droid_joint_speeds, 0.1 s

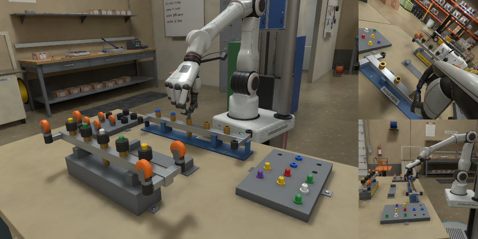R joints -7 -13 128 13 34 -41, 528 119 106, 4 2 -100, 92 40 4, 4, tips 25 47 154, 26 81 157, 9 64 89, -14 61 79, -31 59 72. Torso joints 403. Base. Camera 1085 815 402, -56 -76 -33, -79 61 -5

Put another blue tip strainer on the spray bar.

[0.00, 0.00, 0.00, 0.00, 0.00, 0.00, 1.00, 0.000, 0.000, 0.000, 0.000, 0.000, 0.000, 0.000, 0.000, 0.000, 0.000, 0.000, 0.000, 0.000, 0.000, 0.000, 0.000, 0.000, 0.000, 0.00]
